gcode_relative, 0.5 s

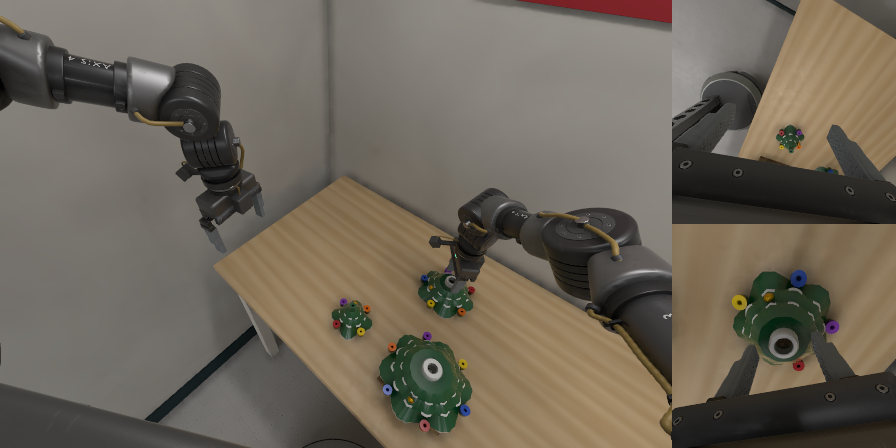R 636 -227 88, 0 0 -100, 100 8 0, 63. L 501 300 337, 0 0 -100, 94 -34 0, 110. Base. Camera 128 16 812, 66 13 -74, 19 -98 0

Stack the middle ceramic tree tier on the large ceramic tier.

T1 G91 G1 X-0.1 Y0.0 Z-11.0
